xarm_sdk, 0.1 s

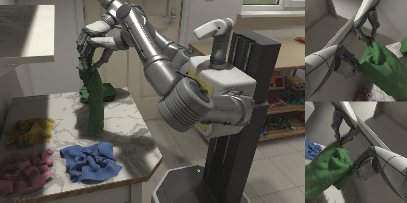R 569 -147 1092, 43 5 -90, 70 61 38, 0, tips 18 48 132, 25 63 135, 6 61 134, -11 58 132. L 569 -2 1093, 44 -6 -90, -67 64 -37, 0, tips 18 -47 133, 26 -62 136, 6 -60 135, -11 -55 131. Base. Camera 657 901 1457, -30 -82 -49, -95 31 5
right.set_servo_cartesian([568.6, -147.2, 1092.5, 157.3, 13.1, 125.5])
right.set_gripper_position(0)
right.move_thumb(18.3, 47.6, 131.9)
right.move_index(24.9, 63.0, 135.2)
right.move_middle(6.3, 61.3, 134.3)
right.move_ring(-10.9, 57.6, 131.5)
left.set_servo_cartesian([569.1, -1.8, 1093.4, -157.4, 13.9, -127.8])
left.set_gripper_position(0)
left.move_thumb(18.0, -46.6, 132.8)
left.move_index(25.9, -62.0, 135.9)
left.move_middle(6.1, -60.0, 134.9)
left.move_ring(-11.3, -55.2, 131.4)
base.move(0.0, 0.0, 0.0)

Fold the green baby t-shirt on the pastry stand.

right.move_thumb(19.2, 62.6, 124.9)
right.move_index(22.8, 50.1, 130.3)
right.move_middle(6.2, 57.1, 132.4)
right.move_ring(-10.9, 57.5, 131.5)
left.set_servo_cartesian([569.0, -1.9, 1093.5, -157.4, 13.9, -127.8])
left.move_thumb(20.0, -64.5, 124.9)
left.move_index(23.1, -48.0, 130.6)
left.move_middle(6.5, -54.4, 132.5)
left.move_ring(-11.3, -55.1, 131.4)
base.move(-0.1, 0.0, 0.0)
